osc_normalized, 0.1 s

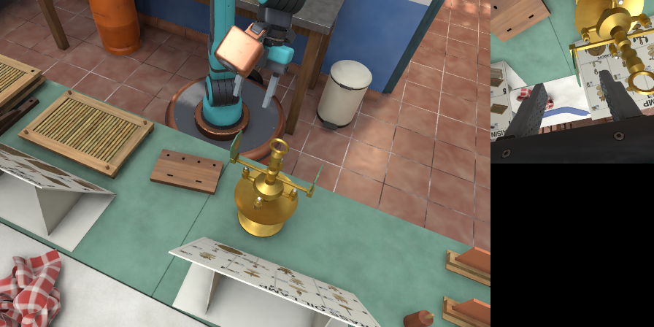R 550 257 364, 42 -4 -91, 11 99 0, 61. Camera 1095 395 890, -56 -14 -81, -34 94 8

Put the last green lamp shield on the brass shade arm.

done
